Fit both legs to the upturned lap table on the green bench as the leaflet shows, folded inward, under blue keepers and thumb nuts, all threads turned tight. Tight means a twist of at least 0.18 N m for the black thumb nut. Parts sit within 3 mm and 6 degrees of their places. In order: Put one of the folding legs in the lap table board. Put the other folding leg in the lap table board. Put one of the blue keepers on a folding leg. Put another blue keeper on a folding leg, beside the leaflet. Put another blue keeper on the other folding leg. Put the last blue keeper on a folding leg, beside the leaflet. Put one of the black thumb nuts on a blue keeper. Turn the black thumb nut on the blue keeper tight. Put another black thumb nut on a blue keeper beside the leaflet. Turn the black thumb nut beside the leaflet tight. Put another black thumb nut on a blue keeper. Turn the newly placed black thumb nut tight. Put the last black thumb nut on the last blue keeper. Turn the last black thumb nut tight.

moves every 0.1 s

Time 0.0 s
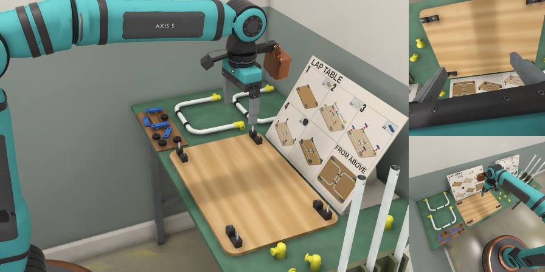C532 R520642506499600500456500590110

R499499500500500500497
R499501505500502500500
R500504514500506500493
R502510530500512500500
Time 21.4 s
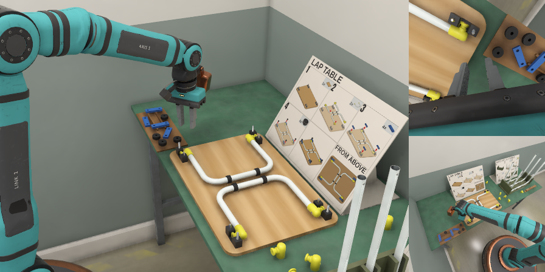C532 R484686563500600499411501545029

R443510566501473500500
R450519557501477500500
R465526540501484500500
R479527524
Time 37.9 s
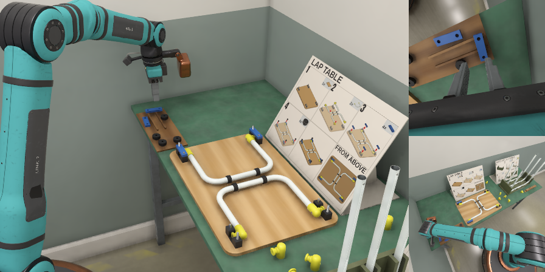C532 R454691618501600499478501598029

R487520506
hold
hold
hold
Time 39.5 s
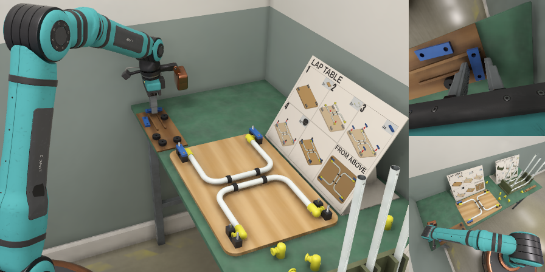C532 R451705621500600500473500596018

hold
R500498499
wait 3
R500488499
R500476498
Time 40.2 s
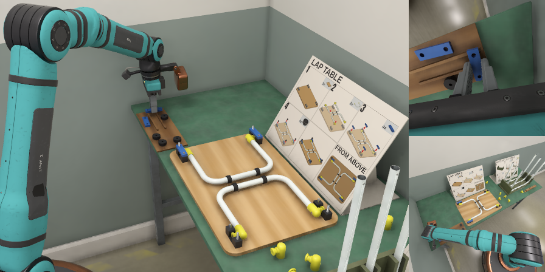C532 R451704621500600500473500596017

R501456496
R503442489500502500500
R511446468500508500500
R519460445500514500500
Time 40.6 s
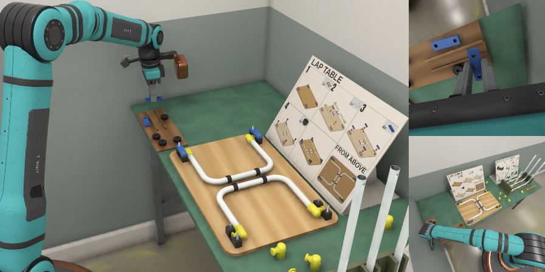C532 R452691618500600500475500597017

R527477425500519500500
R530488414500521500500
R531495409500522500500
R532498408500523499500
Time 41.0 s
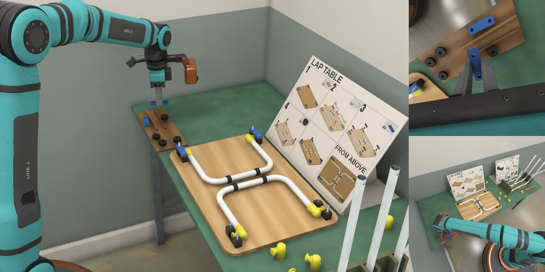C532 R461685596499600501495499600017

R532499407499523499500
R533499407499524499500
R533499407499523500500
R533499407499523500500
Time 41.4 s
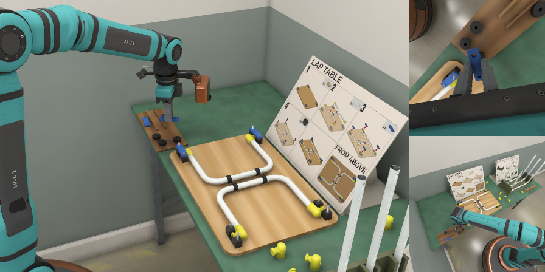C532 R471685569500600501519499598017

R532499407499523500500
R532499407499523499500
R533499407499523499500
R533499407499523499500
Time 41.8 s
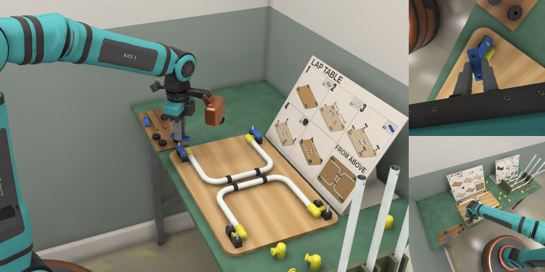C532 R481685542500600501541499591017

R533499407499523500500
R532499407499523500500
R533499407499524500500
R533499407499524499500
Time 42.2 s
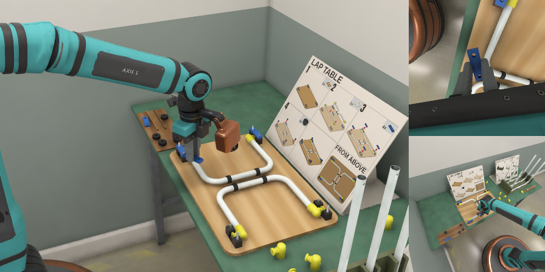C532 R490685515499600501562500579017

R533499407499523499500
R533499407498523499500
R532499407498523499500
R532499408498523500500
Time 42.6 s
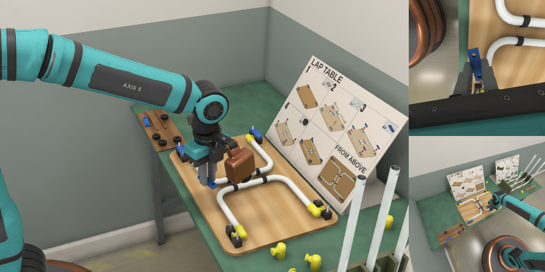C532 R501685488500600501579499562017

R531499412499522500500
R529499418499520500500
R523499433499517500500
R517499449498513499500
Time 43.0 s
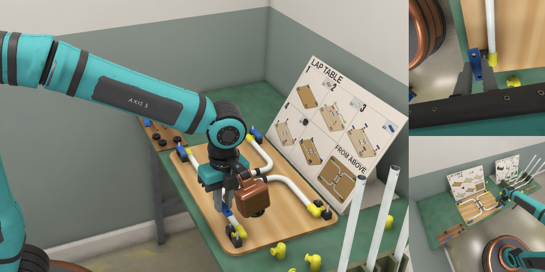C532 R509685463500600501590500543017

R510499469
hold
R502499493
hold
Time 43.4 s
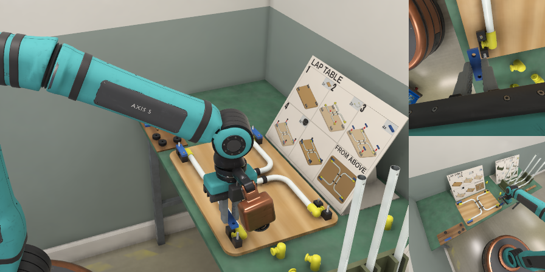C532 R512685456500600500593500537017

R500499499500500500500
hold
R500500501
R502505505
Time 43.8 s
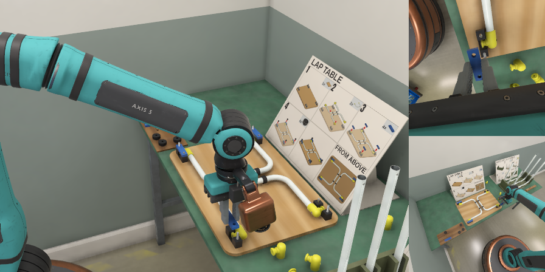C532 R512685455500600500593500537017

R504512509
R506519513
R507524514
R506523511
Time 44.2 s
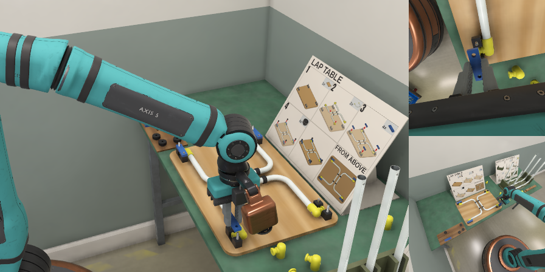C532 R514691459500600500593500537017

R503520506
R501512503
hold
hold
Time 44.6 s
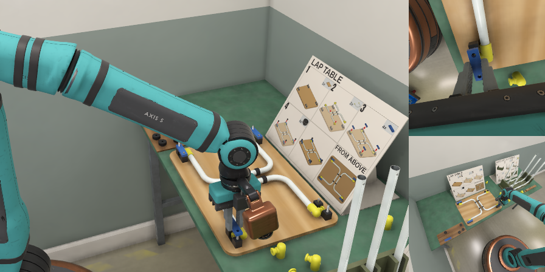C532 R515695460500600500593500537017

hold
hold
R499499500
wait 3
R499499501
hold
hold
R499503501
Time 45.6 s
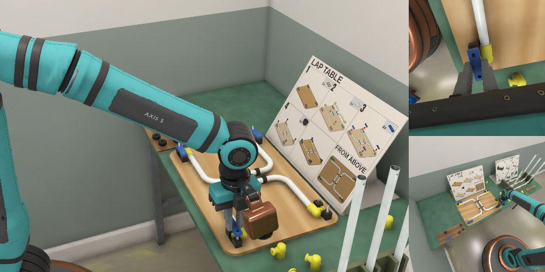C532 R515695460500600500593500537017

R499508500
R499511500
R499512500500500500510
R498509500500500500509
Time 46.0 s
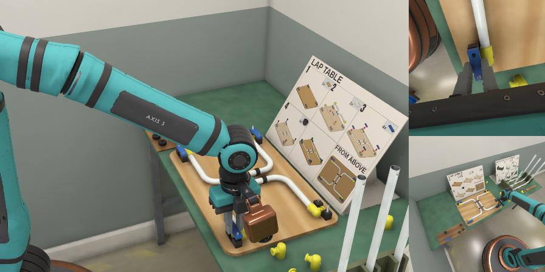C532 R515697460500600500593500537017

hold
hold
R499498500
R500489500
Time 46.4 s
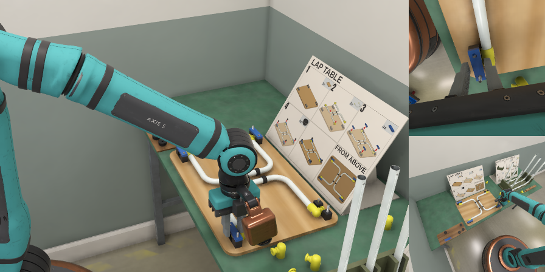C532 R515699460500600500593500537026

R499478502
R495463510500497500500
R488455523500493500506
R478462544500487500500
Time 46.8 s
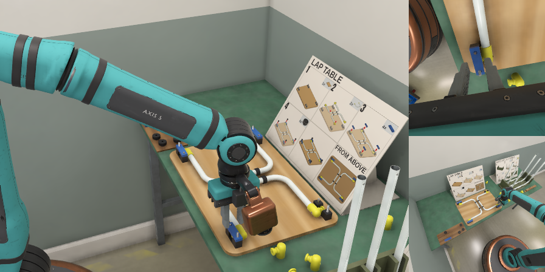C532 R514693461500600500592500538028

R469475563500482500503
R462489577500477500500
R459497583500475500504
R458499586501474500500
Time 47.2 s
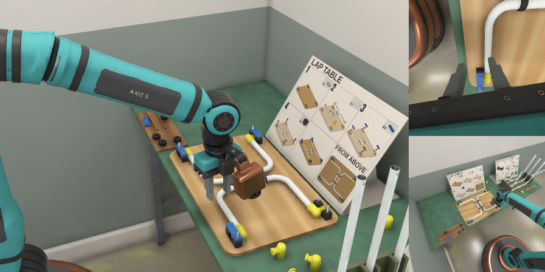C532 R504686482501600499582500557039

R457500586501474501504
R457500587501474501500
R457501587501474501504
R457501587501474501500
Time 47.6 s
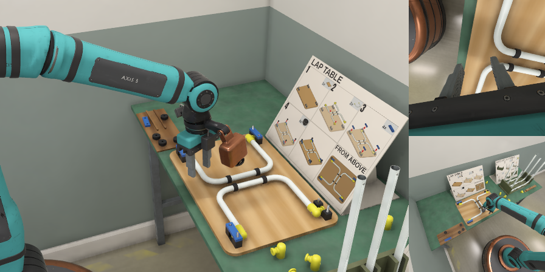C532 R492686507500600499564501576047

R457501587501474501504
R457500587501474501500
R457500587501474500504
R457500587501474500500
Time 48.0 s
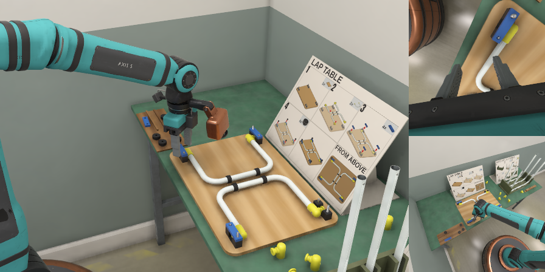C532 R480686533500600499542501591055

R457501587501474500504
R457501587501474501500
R457501587501475501504
R457500587501475501500
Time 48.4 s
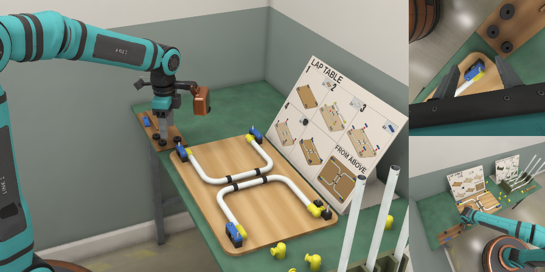C532 R468686559501600499517501599063

R457500587501475501504
R457501587501474501500
R458502586501474501503
R462510579501476501500
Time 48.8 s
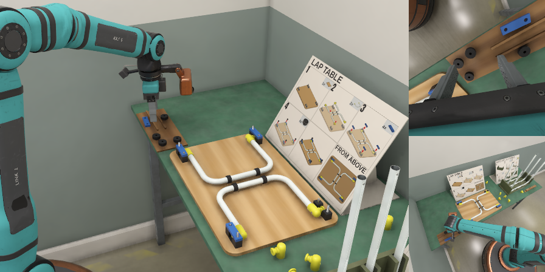C532 R455687584501600499491501600070

R467519568501480501500
R476526548501486501500
R485528529
R493521513501496500500
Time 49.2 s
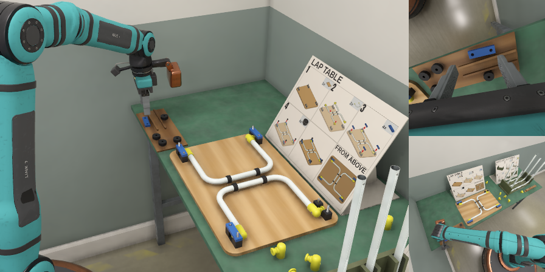C532 R447693602500600499473501596070

R497512504501498500500
hold
hold
hold
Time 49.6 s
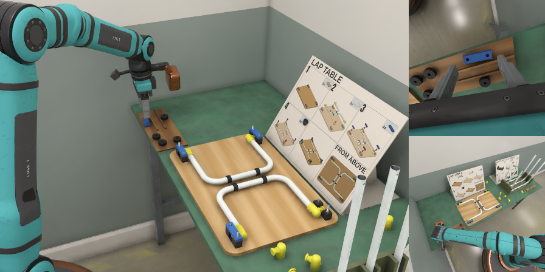C532 R446696603500600500472500596070

R500499499
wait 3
R501498498
hold
hold
R500504499
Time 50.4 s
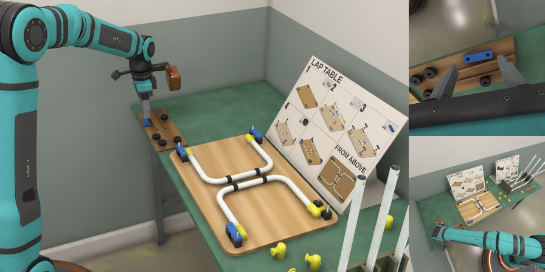C532 R446696603500600500472500596070

R500511500
R500519500
R500523500
R500522500
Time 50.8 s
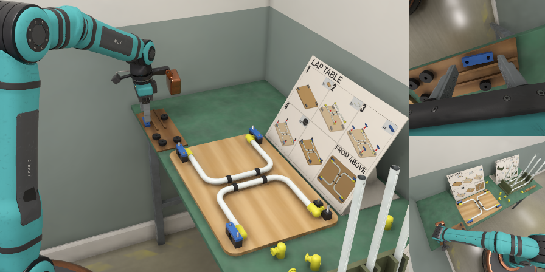C532 R446701603500600500472500596070

R500519500
R500513499
R500507499
hold
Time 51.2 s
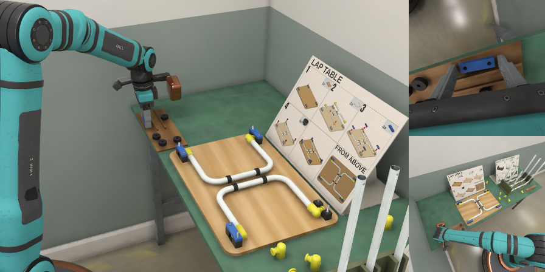C532 R447706603500600500472500596070

R500499499501500500460
R500499499500500500460
R500498499500500500460
R500498499500500500490
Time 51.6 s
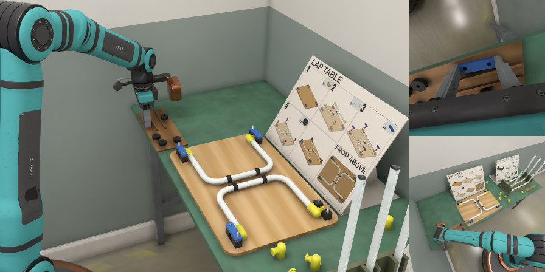C532 R447706603500600500472500596059

R499498499500500500490
R499498499500500500490
hold
hold
R500499499
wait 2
R500489499
R500476499
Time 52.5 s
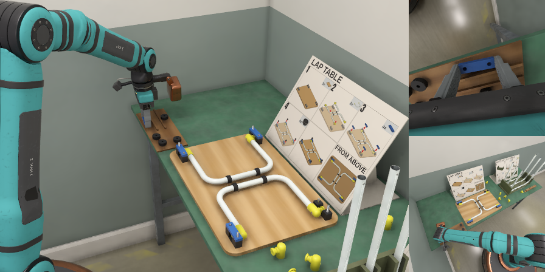C532 R447706603500600499472500596059

R501456498
R504441494501503500500
R520442480501514500500
R537453463500526500500
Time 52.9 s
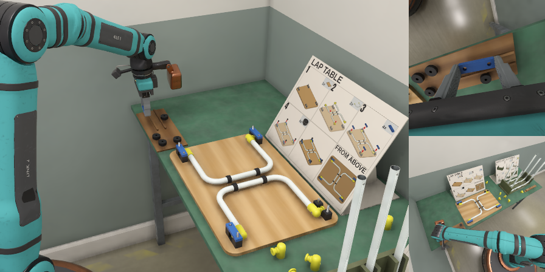C532 R448692602500600500474500597059

R554471447500538500500
R563485438500544500500
R567493434500547500500
R569497432499548500500
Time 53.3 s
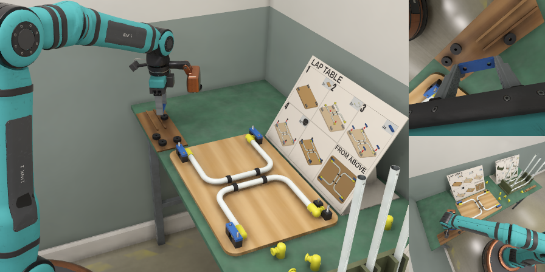C532 R462685588499600501509499600059

R570499431499549500500
R570499431499549499500
R570499431499549499500
R570499431499549499500
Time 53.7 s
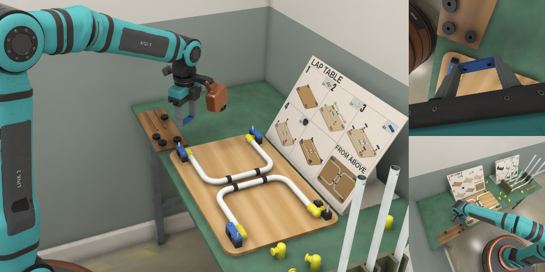C532 R485685566499600501560500580059

R570499431499549499500
R570499431499549500500
R570499431499549500500
R570499431499549500500
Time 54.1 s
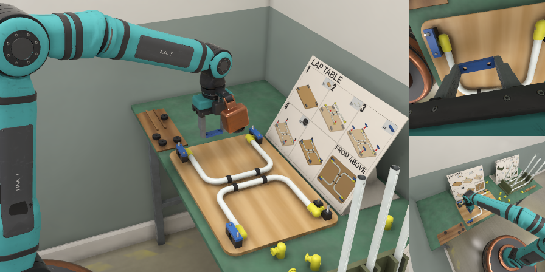C532 R506685547499600501591500541059

R571500431499549499500
R571499431499549499500
R571499431499549499500
R570500431500549499500
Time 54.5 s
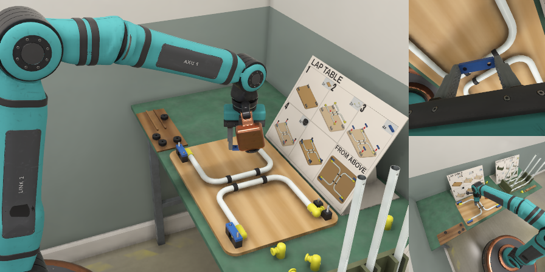C532 R527685527499600500600501492059

R570499431500549499500
R570500431500549500500
R571499431499549500500
R571500432499549500500
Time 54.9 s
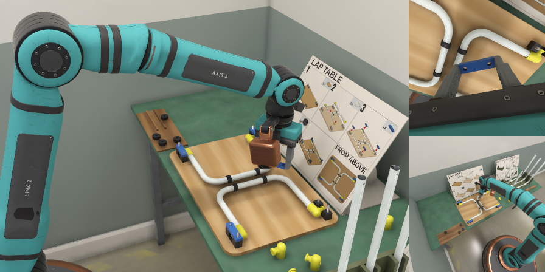C532 R548685507499600501583501445059

R567499435499547500500
R562500440499543499500
R550499451500535499500
R537499463500527499500
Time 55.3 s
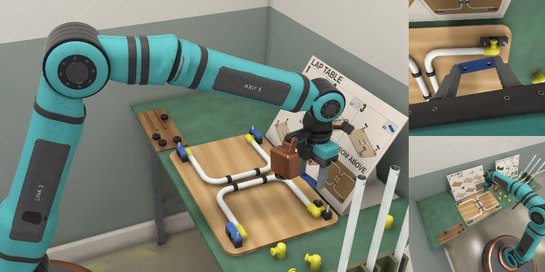C532 R567685489499600500550501414059

R522499478
hold
R504499496
hold
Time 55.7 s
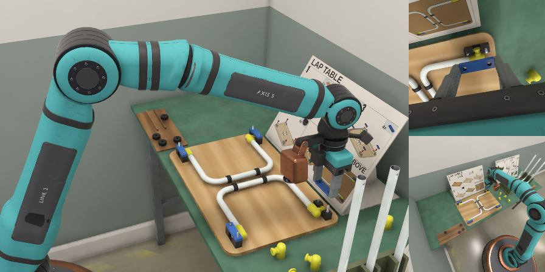C532 R573685483500600500538500407059

hold
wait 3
R498499501
R498499502
hold
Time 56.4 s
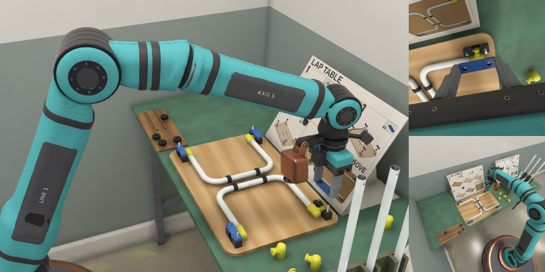C532 R573685483500600500538500407059

R498498502
hold
hold
hold
R500506500500501500500
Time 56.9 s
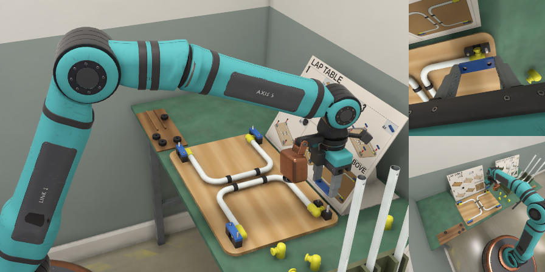C532 R573685483500600500538500407059

R501513500
R502520501
R502523501
R500522501
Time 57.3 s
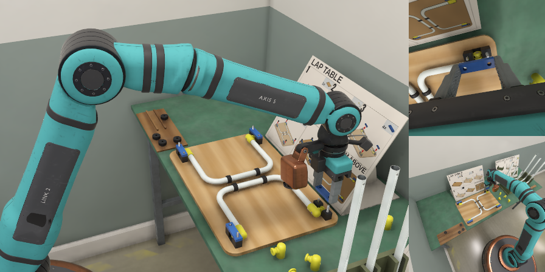C532 R574690484500600500537500407059

R499518500
R499512500
hold
hold
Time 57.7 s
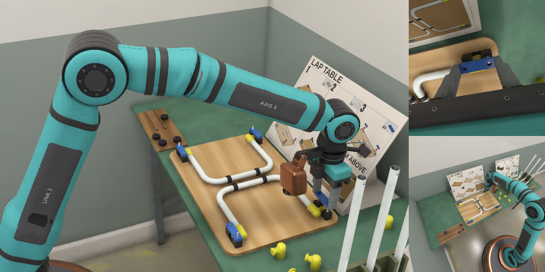C532 R574695483500600500537500407059

hold
hold
R499503500
R499507501
R499511501
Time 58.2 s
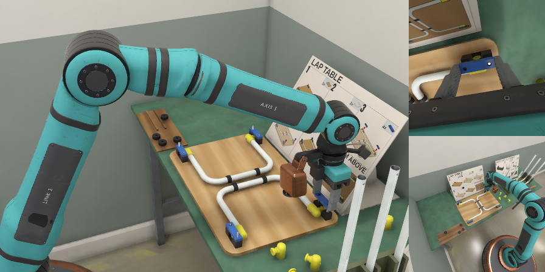C532 R574696483500600500537500407059

R499511501500500500510
R499508500500500500509
hold
hold
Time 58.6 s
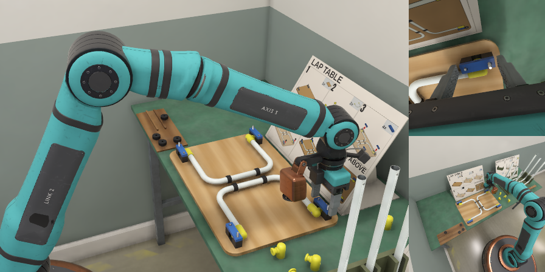C532 R574699484500600500537501407068

R499497500
R499489500
R497478502500498500500
R490464508499490500500
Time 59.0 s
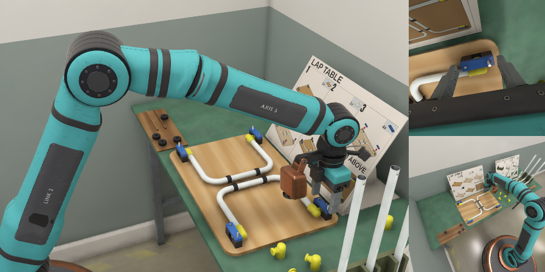C532 R574696484500600501538501407068

R481456517499479500496
R467463529499463500500
R455476540500450500497
R446489547500440500500
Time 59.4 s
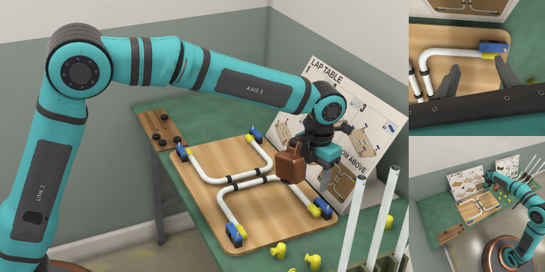C532 R564686492500600500568500427061

R442496552500435500497
R440498553500433500500
R440499553500432500497
R439500553500432500500
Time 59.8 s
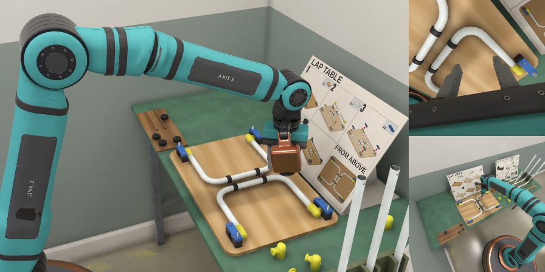C532 R547686507500600500599500487055

R439500553500432500500
R440500553500432500500
R440499553500432501495
R440499552500432501500
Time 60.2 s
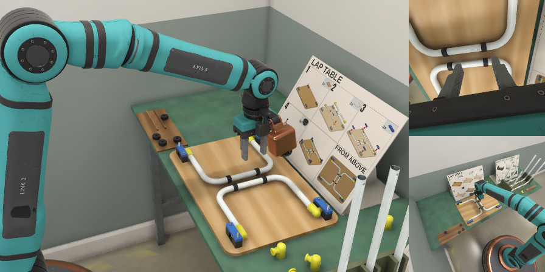C532 R530686523500600499584500554050

R440500552500432501497
R440500552501432500500
R440500552501432500497
R440500553501432500500
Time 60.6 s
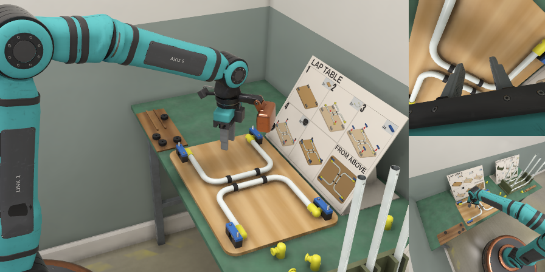C532 R512686539500600499530500596044

R440500553500432501497
R440499553500432501500
R440499553500432501497
R440499552501432501500
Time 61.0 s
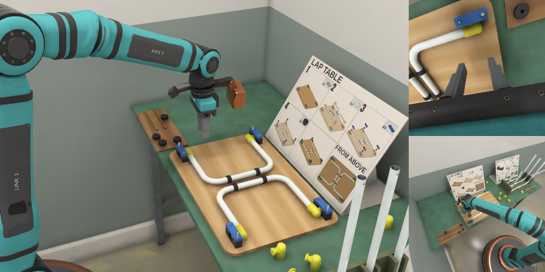C532 R494686554500600499461501592038

R441501552501433501500
R445509548501438501500
R452518543501445501500
R466525530501461501500
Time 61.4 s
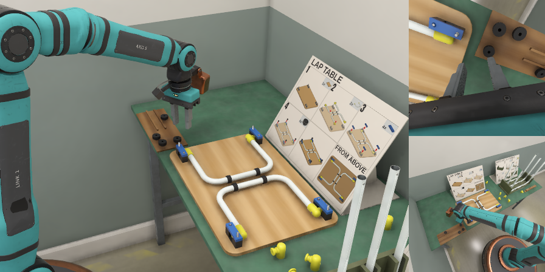C532 R478689569500600499414501551038

R479527518501476501500
R490520508
R496512502
hold
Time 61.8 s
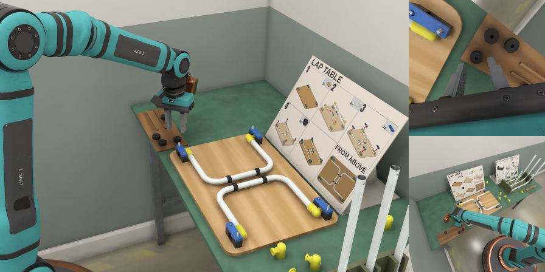C532 R475696572500600500407500537038

R500501500500500500500
R500499499
hold
R500500499
R500508500
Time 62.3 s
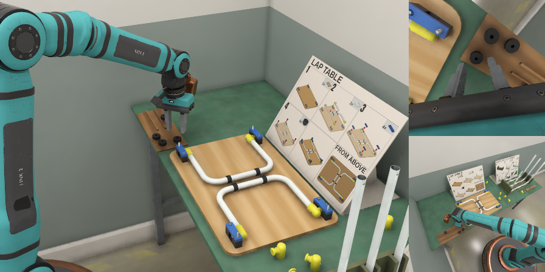C532 R475696572500600500407500537038

R501517501
R501523501
R500524500
R500517499
